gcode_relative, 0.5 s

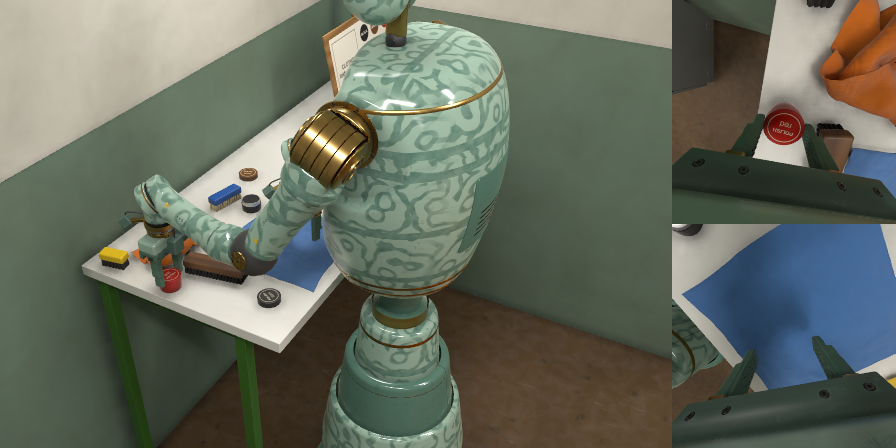R 296 -84 62, 0 0 -100, 96 -26 0, 76. L 492 185 37, 0 0 -100, 0 -100 0, 53. Base. Camera -463 1141 1075, 39 -72 -57, -88 -48 0

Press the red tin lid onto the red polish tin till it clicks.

T1 G91 G1 X-5.5 Y45.8 Z6.1 A-0.1 B0.1 C-3.3 S73.0
T2 G91 G1 X-2.7 Y6.6 Z33.2 A0.0 B0.0 C0.0 S43.0
